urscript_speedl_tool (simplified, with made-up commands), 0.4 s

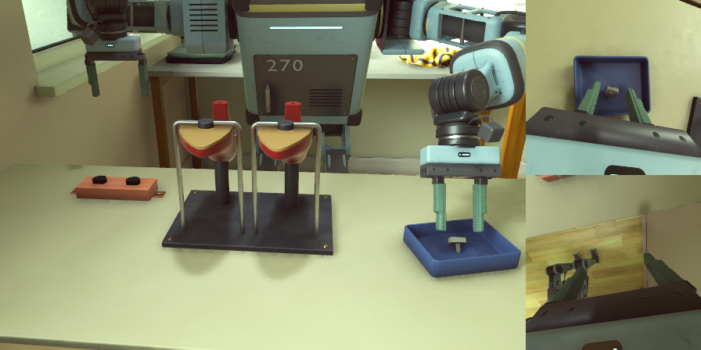R -332 276 1102, 0 100 0, -100 0 7, 103. L 304 388 670, -4 87 -49, -100 0 8, 46. Base. Camera 436, -1 41 91, 100 1 0

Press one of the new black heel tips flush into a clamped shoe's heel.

right: speedl(in_tool([0.000, 0.000, 0.000, 0.00, 0.00, 0.00]), a=5)
right: rq_move(147)
left: speedl(in_tool([0.031, 0.001, -0.148, 0.00, 0.00, 0.00]), a=5)
left: rq_move(149)
set_base([0.000, 0.000, 0.000])
